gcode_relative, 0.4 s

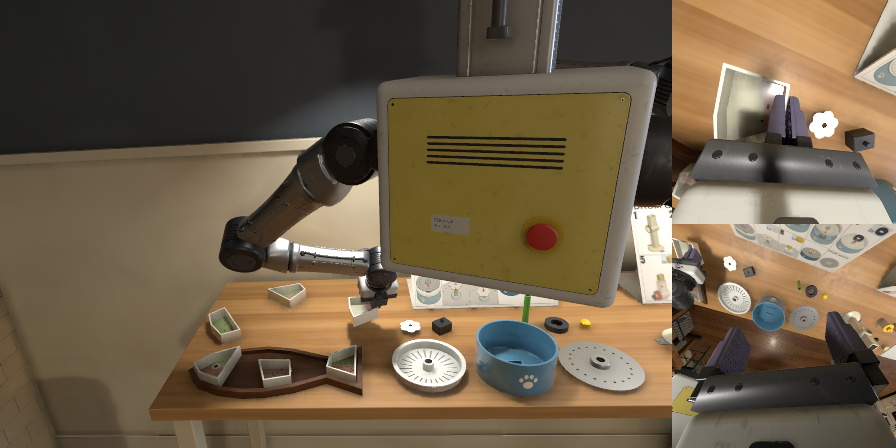R 516 49 488, -1 7 -100, 79 -61 -5, 94. L 304 331 91, 42 30 -86, 59 -81 1, 4. Base. Camera -614 -77 690, 82 46 -35, 47 -88 -6

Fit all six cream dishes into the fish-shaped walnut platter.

T2 G91 G1 X-77.3 Y58.7 Z17.0 A0.1 B0.0 C20.4 S0.0
